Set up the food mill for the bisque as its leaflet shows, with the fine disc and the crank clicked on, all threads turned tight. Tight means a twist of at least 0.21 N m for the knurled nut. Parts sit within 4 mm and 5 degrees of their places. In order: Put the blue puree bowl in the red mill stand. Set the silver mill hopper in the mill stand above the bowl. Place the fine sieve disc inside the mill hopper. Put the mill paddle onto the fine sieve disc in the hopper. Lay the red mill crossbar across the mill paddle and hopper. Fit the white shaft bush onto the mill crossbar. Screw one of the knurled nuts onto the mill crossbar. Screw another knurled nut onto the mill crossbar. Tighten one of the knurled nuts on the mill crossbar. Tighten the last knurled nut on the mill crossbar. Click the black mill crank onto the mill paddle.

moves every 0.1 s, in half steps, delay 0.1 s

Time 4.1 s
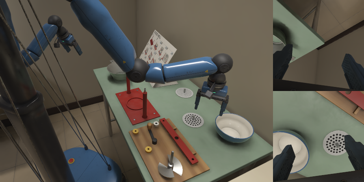C535 R578637405500600500409500542094e498590412 L394621533518592534412500547094e345603454

B500494518
hold
hold
hold
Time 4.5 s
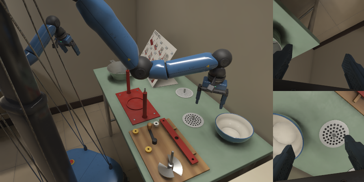C535 R581637413500600500407500537094e502590418 L392622532516592534410500543094e346603450

hold
hold
hold
R509510498499500498460
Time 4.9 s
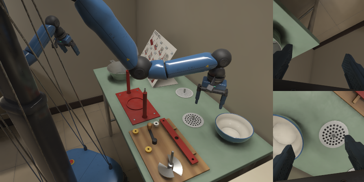C535 R580637413500600500407500537094e501590418 L391622532517592534410500543094e346603450

R517520496499498496460
R529534494497494490460
R540548492493492482500
R542556493492490478461
